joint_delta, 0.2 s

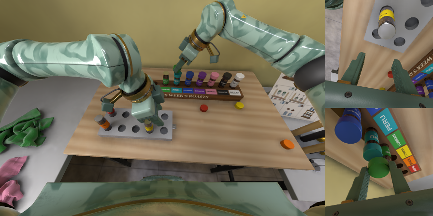R joints 95 31 -77 88 -116 88 145, 588 -70 151, 19 41 -89, -91 42 0, 36. L joints 98 28 -80 132 116 -95 47, 340 11 146, 4 -34 -94, 100 8 1, 49. Torso joints 278. Base. Head 0 56. Camera 163 2 451, 56 0 -83, 0 -100 0

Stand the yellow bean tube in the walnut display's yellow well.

R498505502503502498498488 L502493498497500499504500 B500525517 E500500
